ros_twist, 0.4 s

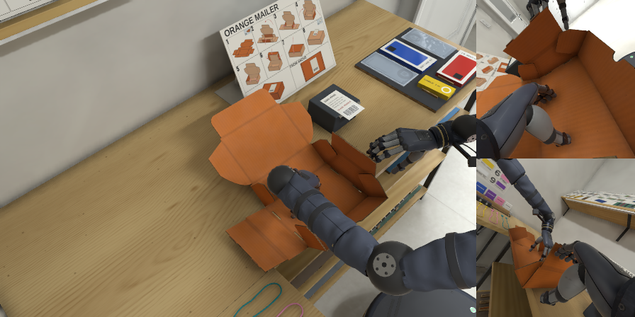R 394 -95 951, 51 38 -78, 62 47 63, 84, tips 15 -3 124, 21 96 125, 4 97 125, -13 97 121, -27 95 107. L 556 54 866, 0 -1 -100, 19 98 -1, 84, tips 15 2 124, 21 -96 125, 4 -97 125, -12 -97 122, -28 -97 106. Base. Camera 407 742 1855, 29 -58 -76, -89 -45 0

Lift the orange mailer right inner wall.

right_twist: {linear: {x: -0.045, y: -0.080, z: -0.023}, angular: {x: 0.07, y: -0.12, z: -0.32}}
right_gripper: {position: 0.085}
right_thumb: {thumb_x: 0.000, thumb_y: 0.000, thumb_z: 0.000}
right_index: {index_x: 0.000, index_y: 0.000, index_z: 0.000}
right_middle: {middle_x: 0.000, middle_y: 0.000, middle_z: 0.000}
right_ring: {ring_x: 0.000, ring_y: 0.000, ring_z: 0.000}
right_little: {little_x: 0.000, little_y: 0.000, little_z: 0.000}
left_twist: {linear: {x: 0.000, y: 0.000, z: 0.000}, angular: {x: 0.00, y: 0.00, z: 0.00}}
left_gripper: {position: 0.069}
left_thumb: {thumb_x: 0.000, thumb_y: 0.000, thumb_z: 0.000}
left_index: {index_x: 0.000, index_y: 0.000, index_z: 0.000}
left_middle: {middle_x: 0.001, middle_y: 0.003, middle_z: 0.002}
left_ring: {ring_x: 0.000, ring_y: 0.000, ring_z: 0.000}
left_little: {little_x: 0.000, little_y: 0.000, little_z: 0.000}
cmd_vel: {linear: {x: 0.000, y: 0.000}, angular: {z: 0.000}}
